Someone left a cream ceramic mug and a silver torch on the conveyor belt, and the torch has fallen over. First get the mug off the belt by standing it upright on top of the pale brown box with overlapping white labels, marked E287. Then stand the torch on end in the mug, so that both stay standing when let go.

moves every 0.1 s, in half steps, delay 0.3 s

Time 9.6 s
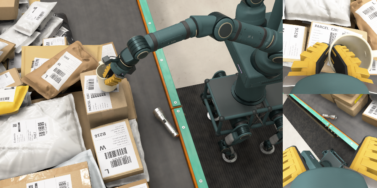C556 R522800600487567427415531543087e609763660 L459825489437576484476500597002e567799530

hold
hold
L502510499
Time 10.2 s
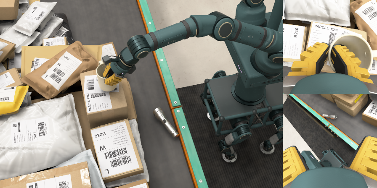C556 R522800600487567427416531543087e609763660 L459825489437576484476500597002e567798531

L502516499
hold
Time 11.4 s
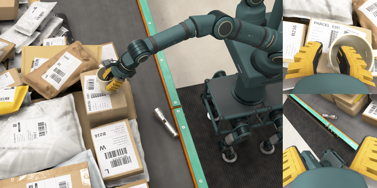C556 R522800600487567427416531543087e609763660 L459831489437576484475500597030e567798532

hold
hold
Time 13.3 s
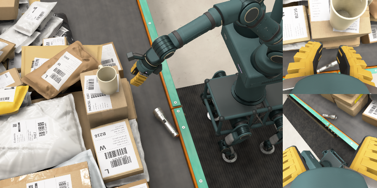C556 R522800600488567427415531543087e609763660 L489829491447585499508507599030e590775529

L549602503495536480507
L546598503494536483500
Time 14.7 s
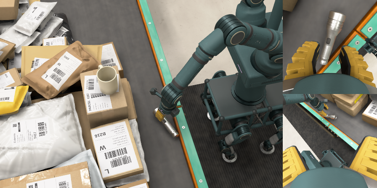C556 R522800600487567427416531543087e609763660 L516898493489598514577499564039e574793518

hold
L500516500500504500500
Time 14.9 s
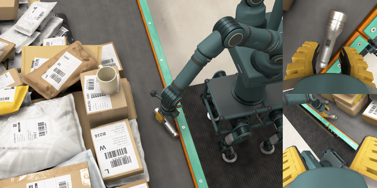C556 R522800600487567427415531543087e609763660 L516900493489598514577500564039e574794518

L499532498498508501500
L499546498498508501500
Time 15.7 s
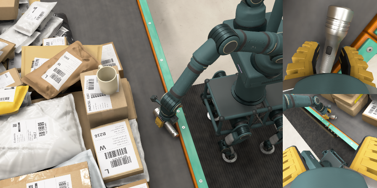C556 R522800600487567427416531543087e609763660 L516913493490599514580500560039e569802515

L503510470
L503508466
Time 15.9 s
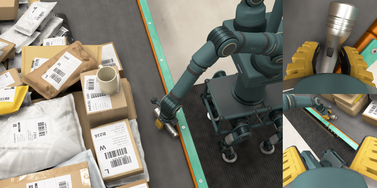C556 R522799601487567427415531543087e609763660 L516915492490598514580500559039e569803513

L504508465
L505506469
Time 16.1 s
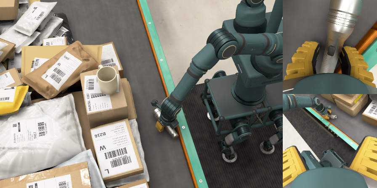C556 R522799601487567427415531543087e609763660 L516916490490598514580500560039e569804512

L505506474
L502504485
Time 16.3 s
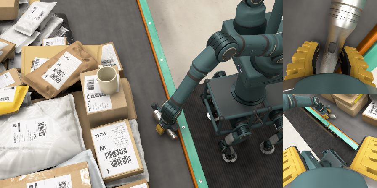C556 R522800601487567427415531543087e609763660 L516917486490598514580500560039e569805511

L500502493
hold
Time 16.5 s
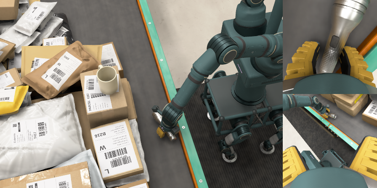C556 R522799601487567427415531543087e609763660 L517917482490598514580500560039e569807508

L500500500500500500461
hold
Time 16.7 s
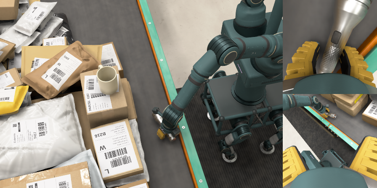C556 R522800600487567427415531543087e609763660 L517918482490598514580500560039e569807507

hold
hold
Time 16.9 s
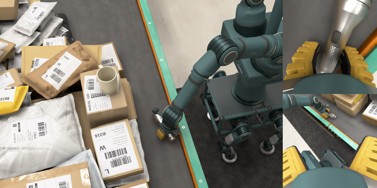C556 R522800601487567427415531543087e609763660 L517918481490598514580500560039e569807507

hold
hold
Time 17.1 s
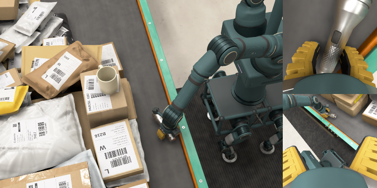C556 R522800600487567427415531543087e609763660 L517918481490598514580500560039e569807507

hold
hold
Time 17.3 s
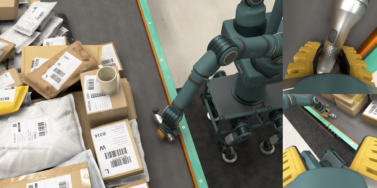C556 R522799601487567427415531543087e609763660 L517917481490598514580500559027e569807507

hold
L499486503
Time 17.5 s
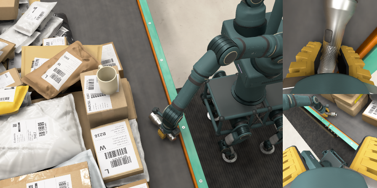C556 R522800601487567427415531543087e609763660 L517917481490598514580500560026e569807507

L499468503
L498440501
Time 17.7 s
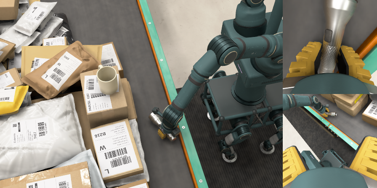C556 R522800601487567427415531543087e609763660 L517917481490598514580500560026e569807507

L497418499498502501500
L491400501490506503500
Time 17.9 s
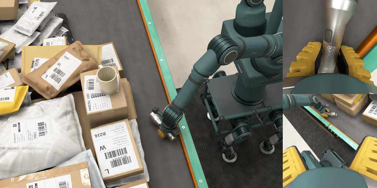C556 R522800600487567427416531543087e609763660 L517916482490599514580500560026e569807508

L488392503482512501500
L484394505473516502500
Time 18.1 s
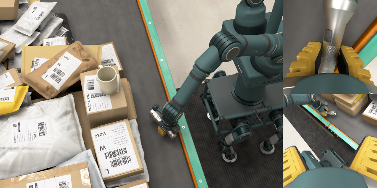C556 R522800600487567427415531543087e609763660 L517907482490599513581500559026e572800510

L484402505469520503500
L484408505467522504500
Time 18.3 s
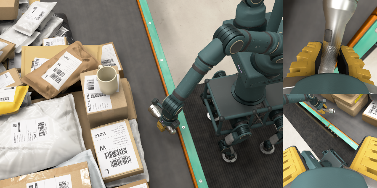C556 R522800600487567427415531543087e609763660 L516896482489599508583505556026e575793514

L486408504467522504500
L486410504467522504500
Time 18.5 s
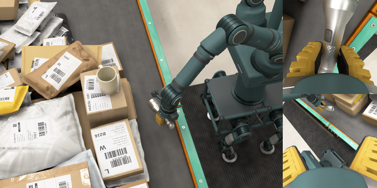C556 R522800601487567427415531543087e609763660 L515888482489599500585510551026e577790517

L486410504464522503500
L485410502464522503500
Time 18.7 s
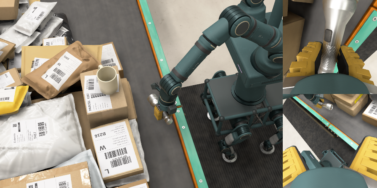C556 R522800600487567427415531543087e609763660 L513876483486598487590518540026e581783526

L484410505465522505500
L486410504467520504500
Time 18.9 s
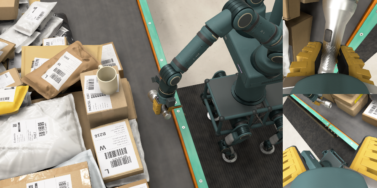C556 R522800600487567427415531543087e609763660 L512869483484597479592522533026e582781529

L486408504467522504500
L484410505465522505500
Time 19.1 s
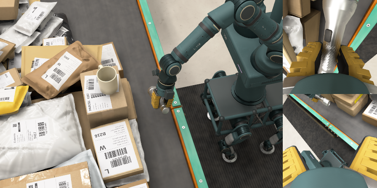C556 R522800601487567427416531543087e609763660 L510858483480592466594528520026e586777537

L483412503465522505500
L481412504466520502500
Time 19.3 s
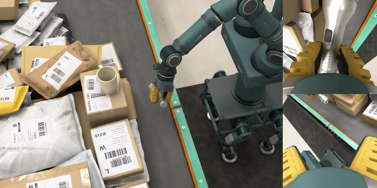C556 R522800600487567427415531543087e609763660 L508848484476587457595531509026e589774542

L480410505466522502500
L476410507465522505500
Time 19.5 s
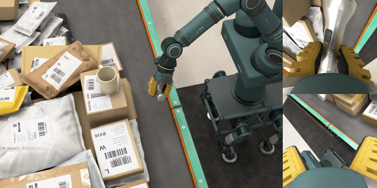C556 R522800600487567427415531543087e609763660 L507839484471580448595533497026e592772546

L476414507465522505500
L472414508465522505500
